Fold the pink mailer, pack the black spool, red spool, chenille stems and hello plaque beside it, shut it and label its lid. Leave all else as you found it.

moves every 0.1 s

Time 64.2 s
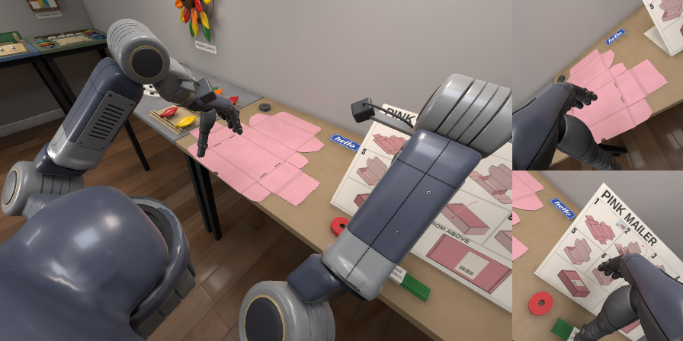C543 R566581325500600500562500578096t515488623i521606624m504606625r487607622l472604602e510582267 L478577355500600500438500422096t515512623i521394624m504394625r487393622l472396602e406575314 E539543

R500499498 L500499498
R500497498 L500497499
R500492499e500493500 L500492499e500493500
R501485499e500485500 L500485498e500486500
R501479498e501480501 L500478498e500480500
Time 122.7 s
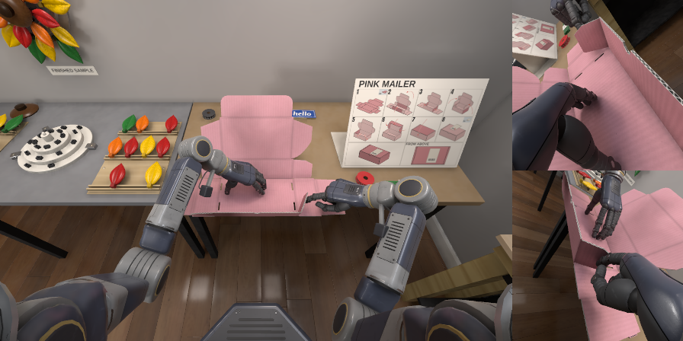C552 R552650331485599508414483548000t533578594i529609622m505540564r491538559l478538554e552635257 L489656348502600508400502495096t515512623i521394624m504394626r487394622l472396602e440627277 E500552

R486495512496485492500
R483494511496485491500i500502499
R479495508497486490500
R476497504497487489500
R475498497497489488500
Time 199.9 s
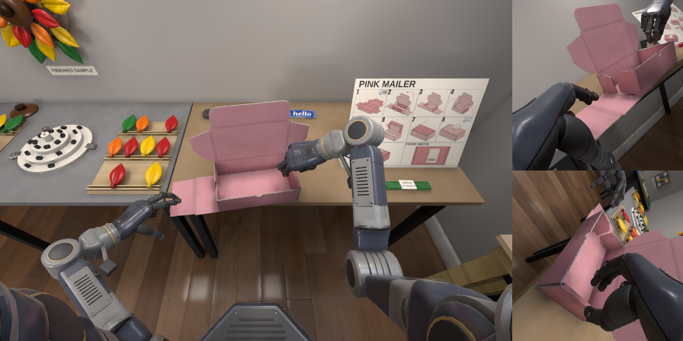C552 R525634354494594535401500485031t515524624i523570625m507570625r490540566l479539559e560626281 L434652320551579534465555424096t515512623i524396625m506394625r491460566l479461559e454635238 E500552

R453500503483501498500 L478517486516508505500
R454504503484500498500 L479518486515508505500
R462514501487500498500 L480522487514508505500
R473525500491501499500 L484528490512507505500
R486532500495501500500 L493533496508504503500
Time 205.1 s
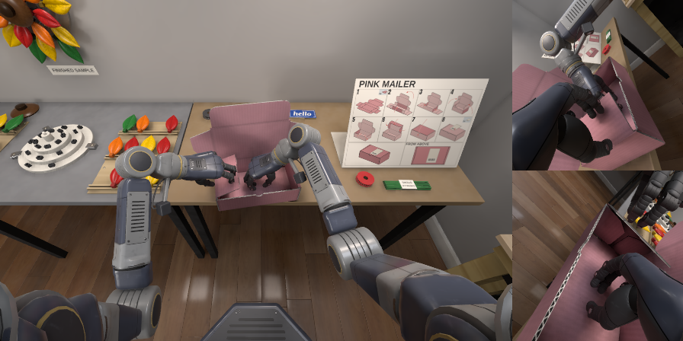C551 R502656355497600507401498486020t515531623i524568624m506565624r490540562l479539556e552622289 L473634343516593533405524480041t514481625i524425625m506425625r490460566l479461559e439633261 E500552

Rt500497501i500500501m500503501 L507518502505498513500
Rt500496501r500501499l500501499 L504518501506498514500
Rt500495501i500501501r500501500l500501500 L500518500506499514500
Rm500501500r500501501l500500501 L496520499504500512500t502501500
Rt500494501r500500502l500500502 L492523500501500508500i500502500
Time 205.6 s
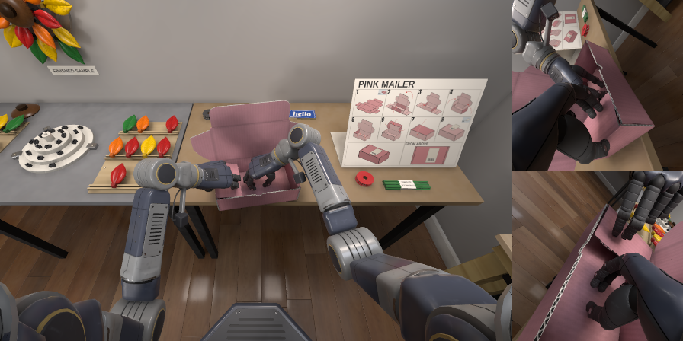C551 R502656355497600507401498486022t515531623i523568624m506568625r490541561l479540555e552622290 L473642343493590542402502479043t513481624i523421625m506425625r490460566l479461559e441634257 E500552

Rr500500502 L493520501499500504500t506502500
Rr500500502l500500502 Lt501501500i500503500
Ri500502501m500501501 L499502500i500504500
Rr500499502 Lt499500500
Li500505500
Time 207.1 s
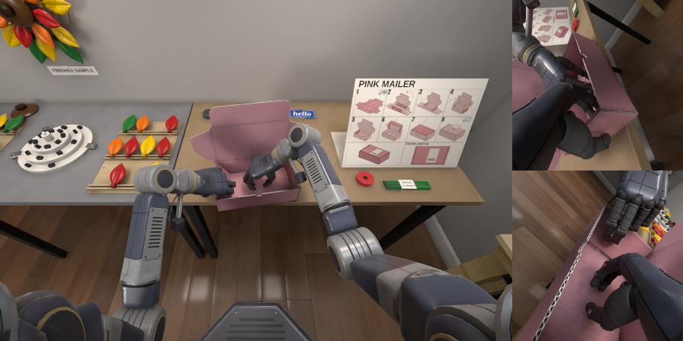C551 R502656355497600507401498486024t516530623i524568624m506570626r490540565l478540558e552622289 L469648343492591542402500480034t516472624i524421625m506425625r490460566l479461559e442635253 E500552

L498504501t499497500
L499502501500500500500t500497500
Lt500497500m500501500
L500501500t500497500
hold
Lt500497500
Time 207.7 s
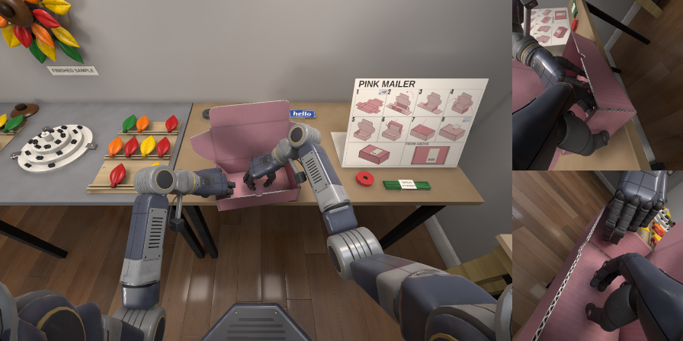C551 R502656355497600507401498486026t515528623i524568625m506570626r490540565l478540558e552622289 L468649343492590542402500481029t515468624i524421625m506425625r490460566l479461559e442635253 E500552

Lt500497500
Lt500497500
Lt500497500
Lt500497500
Lt500497500
Lt501489496i500506500m500507498r500500499l500500499
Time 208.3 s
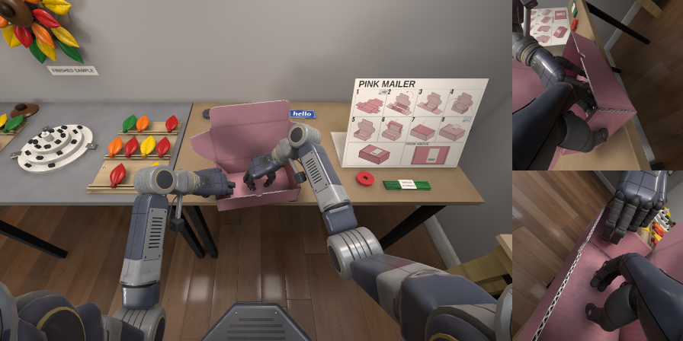C551 R502656355497600507401498486026t515528623i524568624m506570626r490540565l478540558e552622289 L468649343492590542402500481025t515464625i524421625m506425625r490460566l479461559e442635253 E500552

Lt503475488i499514498m500514495r500500497l500500498
Lt505463478i498521495m499521492l501500497
Lt505466480i498517496r500500497
Lt505466481i498517496m499519493r500500497l501499497
Lt505467481i499515497
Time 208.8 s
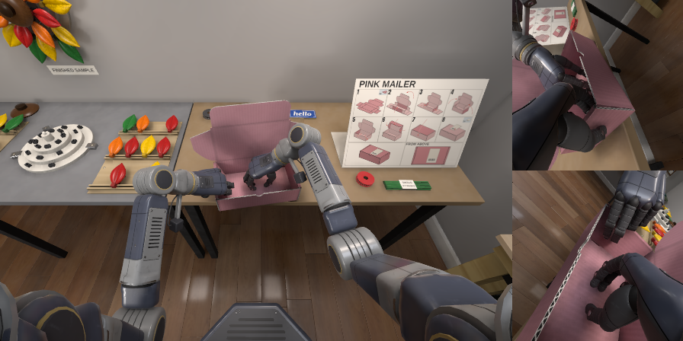C551 R502656355498600507401499486026t515528623i524568624m506570626r490540565l478540558e553622289 L468649343492591542402500481014t515459623i523429624m506430624r490460562l479461556e443635253 E500552

Lr500500497l500500498
Lm500515494r500499497l500500498
hold
hold
Lt505467481i499509497m499513495r500499498l500499498
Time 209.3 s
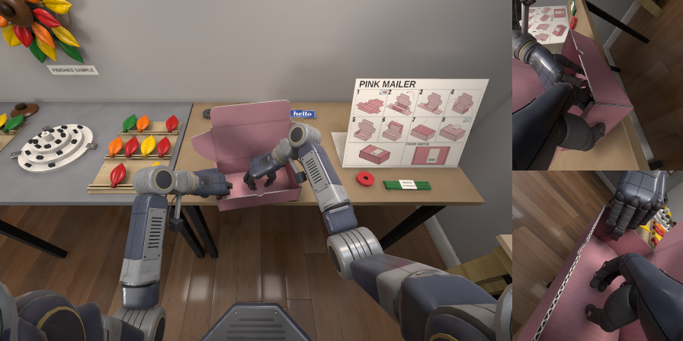C551 R502656355498600507401499486026t515527623i524567624m506569626r490540565l478540558e553622289 L468649343492591542402500480004t516455621i523436623m507436622r490459558l479460553e443635253 E500552

Lm499514495
Lt504471484i499508498m499512496
L505502500t503476487i499505499m499510497r499499499l500499499
L505506500t502478489i500503499m499509497
L504509500t502481491m500507498r500499499
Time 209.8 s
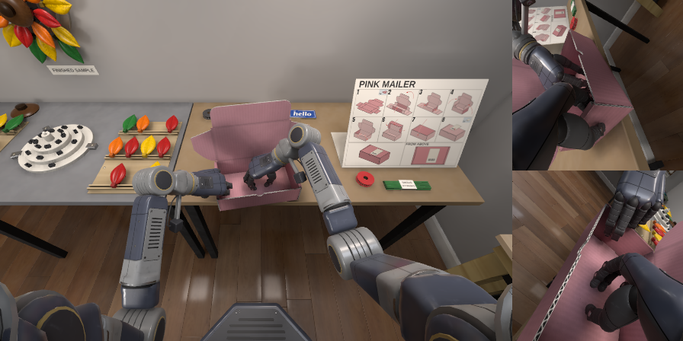C551 R502656355498600507401499486026t515527623i524567624m506569626r490540565l478540558e553622289 L467650343492590542402500481004t515454622i523435624m506436623r490458556l478459551e443635252 E500552

L504512500t503482492i500502499r500499499
L504515501t503484493i500501500m500507498
L503517501i500502500m500506498
L502521501
L502523501t504484493
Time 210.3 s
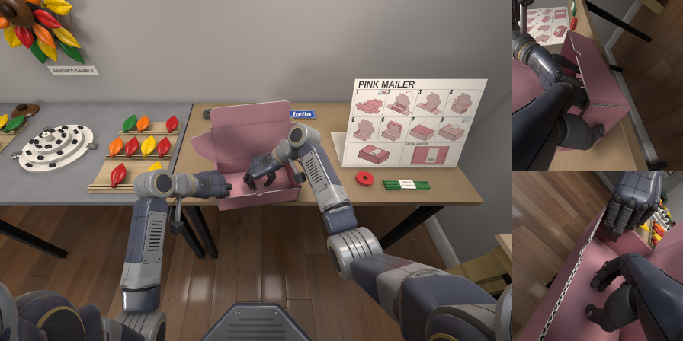C551 R502656356498600508401499486026t514527623i523567624m506569626r490540565l478540558e552622290 L467651344492589545402501481004t513455622i523435624m506436623r490457555l478458551e443635251 E500552

L502523500
hold
Lm500505499
Lt504484494i500501500
hold
R503506499 L502518500
R503498499 L502513500
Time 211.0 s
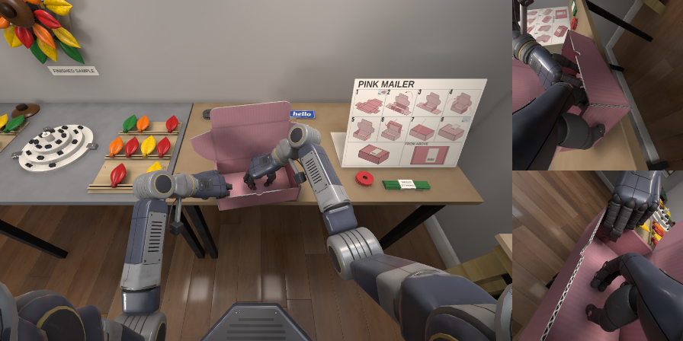C551 R502656356498600508401499486027t514527623i523568625m506569626r490540565l478540558e552622290 L467651344492589545402502481005t514456623i523435624m507436623r490457555l478458551e443635251 E500552

R502493500499503499500 L502507500
R500488500500507499500t500498501r500500502l500500501 L502502500
R500490499500512500500 L502497500
R499495499500516500500 L502493499t503485493
R500497498500518500500l501499501 L502493499t502484493i499506498m499509497
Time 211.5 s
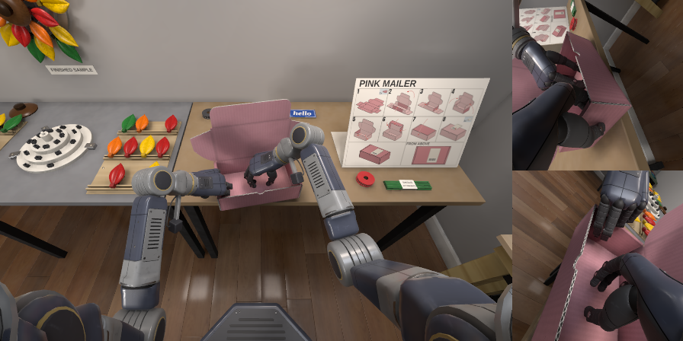C552 R503652354500600506400500503031t515524625i524569625m506569626r490540566l478540559e552624284 L467649342492591542402500481005t515454622i523433625m507434624r490457555l478458551e442635251 E500552

R500497498501518500500 Lt502488495i499505498
R499498498501518500500 L500499499t501492497i499503499m499507498
R499499498500518500500 Lt501491497
R500499499500511500500
R500500499500504500500 L500500499
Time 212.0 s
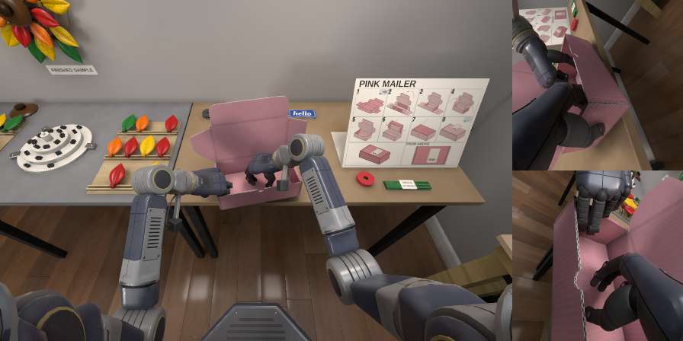C552 R502651354502600507406500534031t515524625i524569625m506569626r490540567l479539560e552628278 L468648342492591542402500481005t514454623i523433624m506434624r490457555l478458551e442635252 E500552

hold
hold
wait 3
R501500499 L500500498
hold
hold
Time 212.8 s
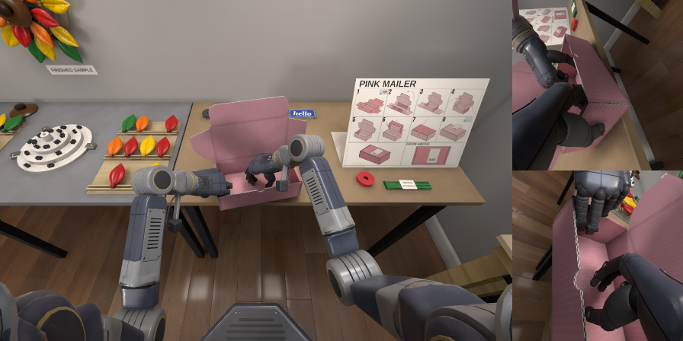C552 R502651353502600506406500534031t515524625i524569625m506569626r490540567l479539560e552628278 L467648342492590542402500481005t514454623i523433624m506434624r490457555l478458551e442635251 E500552

hold
L501500498
R501500498 B501501499
R502500497 L502500497t500490496m500508497 B502502499
R502500496500499500500 L503500496500499500500 B503504498
R502500495 L503500495 B504505497
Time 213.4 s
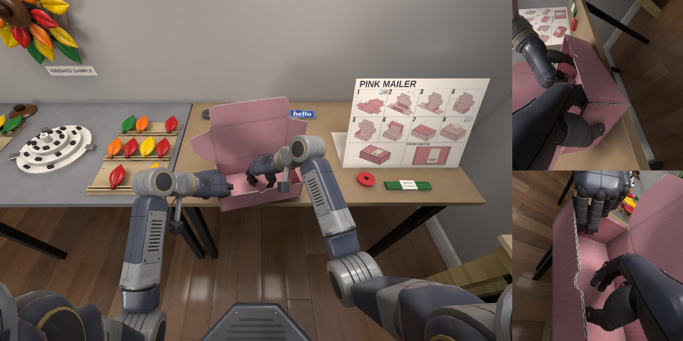C552 R503651352502600506406500533031t515524625i524569625m506569626r490540567l479539560e552628277 L468648341492591542402500480005t514454623i523433624m506435624r490457555l478458551e443635250 E500552

R503500494 L503499493 B505507497
R504500494500499500500 L504499492500499500500 B505508496
R505500493 L505500492 B506509495
R505499492 L506500491500499500500 B507509495
R506499492500499500500 L506499490 B508510495
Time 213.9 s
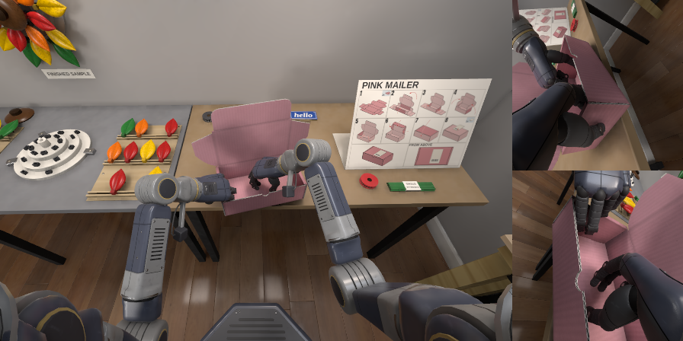C552 R506651349502600507405500532031t515524625i524569625m506569626r490540567l479539560e553630274 L471648337491591541402500479005t514454623i523433624m506435624r490457555l478458551e445635246 E500552

R507500491 L507500490500499500500 B508511494
R507500490500499500500 L507500489500498500500 B509512494
R506499490500498500500 L507500488 B509512494
R507500490 L508499488500499500500 B510512493
R507500490500499500500 L508499488500499500500 B510513493
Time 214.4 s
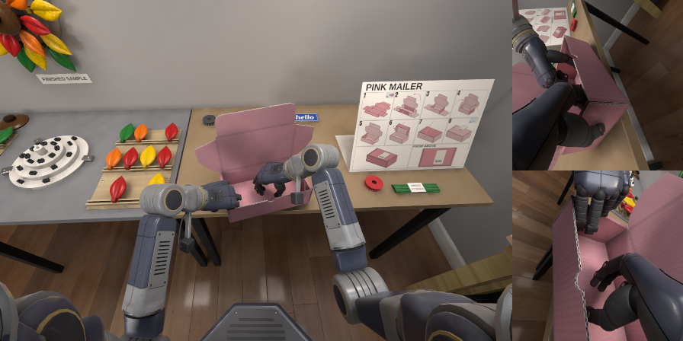C552 R509651345502600507405500530031t515524625i524569625m506569626r490540567l479539560e554631270 L475648332490591541403500477005t514454623i523433624m506435624r490457555l478458551e447636241 E500552

R508500490500499500500 L508499489500499500500 B510513493
R507500490500498499500 L508500488500498500500 B509513493
R507499490 L508500488 B509513493
R508499489500499500500 L508500488500499500500 B510513493
R507499490500499500500 L508499489500499500500 B510512494
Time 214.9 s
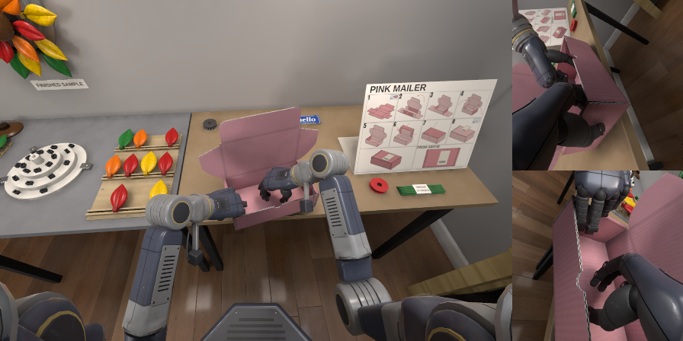C552 R514651339502600507404500527031t515524625i524569625m506569626r490540567l479539560e555633265 L480648325489591541403500474005t514454623i523433624m506435624r490457555l478458551e449635234 E500552

R507500492500499500500 L508500490500499500500 B509511494
R507500492500499500500 L507500491500499500500t499491496 B508510494
R506500492500499500500 L507499491500499500500 B507510494
R505500492500499500500 L507499491500499500500 B506509495
R505499493500499500500 L505499492 B506508496
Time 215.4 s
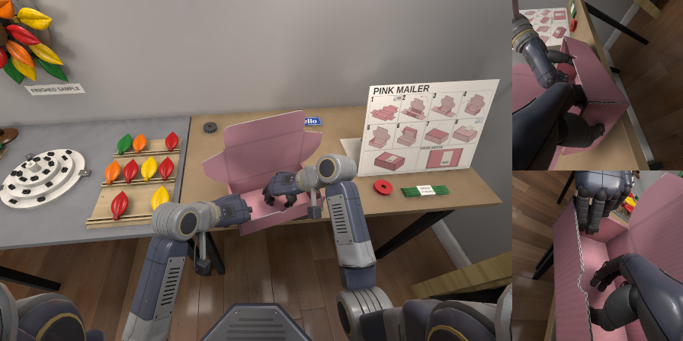C552 R517651335502600507403500526031t515524625i524569625m506569626r490540567l479539560e555634261 L484648321488591540404500472005t514454623i523433624m506435624r490457555l478458551e450634229 E500552

R504499495500499500500 L504500493500499500500 B505507497
R504500496 L504500495 B504506497
R503500496 L503499496 B503505498
R502499496 L502499496 B503503498
hold
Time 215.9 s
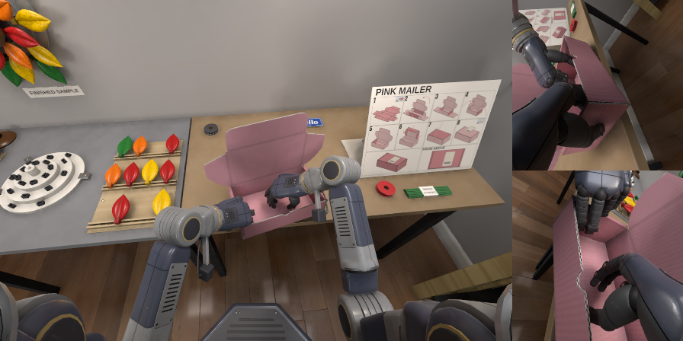C552 R519651334502600507403500525031t515524625i524569625m506569626r490540567l479539560e555634260 L485648319488591540404500471005t513455623i523433624m506435624r490457555l478458551e450634227 E500552

L501500499
hold
R500500499500499500500
hold
hold
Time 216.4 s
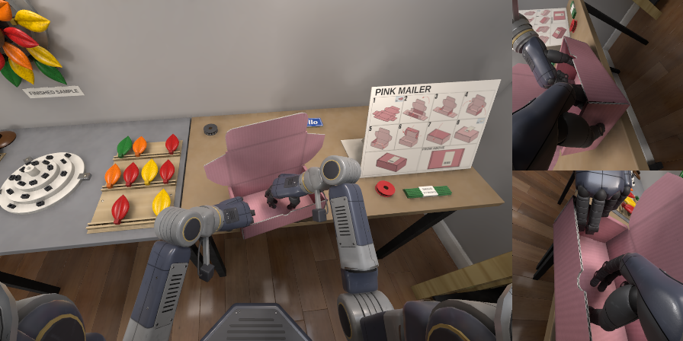C552 R519651334502600507403500524031t515524625i524569625m506569626r490540567l479539560e555634260 L485648319488591540404500471005t513455623i523433624m506435624r490457555l478458551e450634227 E500552

R499500500 L499500500500501500500
R498499500500501500500 L497499502500502500500
R495499501500503500500 L494499504500503500500
R493499502500504500500 L491500506500505500500
R492500502500504500500 L489500508500507500500
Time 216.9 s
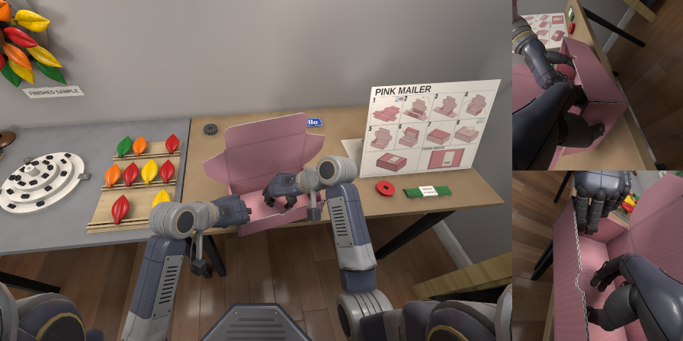C552 R516651335502600506404500528031t515524625i524569625m506569626r490540567l479539560e555634261 L482649321490591541403500478005t514454623i523433624m506435624r490457555l478458551e449634230 E500552

R490500503501505500500 L487499510500508500500
R488500504501507500500 L485499512500508500500
R487499505500507500500 L485500513500509500500
R487499505500507500500 L484500514500511500500
R487499505500508500500 L483499514500511500500
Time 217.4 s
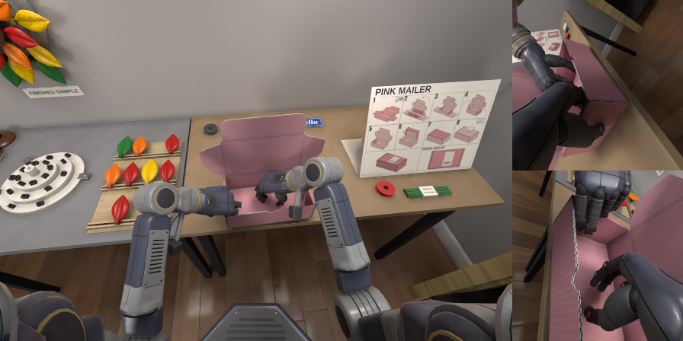C552 R510651337503600506409500540031t515524625i524569625m506569626r490540567l479539560e554634261 L474649329498591542400500496005t514454623i523433624m506435624r490457555l478458551e447636241 E500552

R487499505500508500500 L484499514500510500500
R487499505500507500500 L485500514500510500500
R488500505501506500500 L486499513500509500500
R489500504501506500500 L488499511500508500500
R491499502500505500500 L490499509500507500500
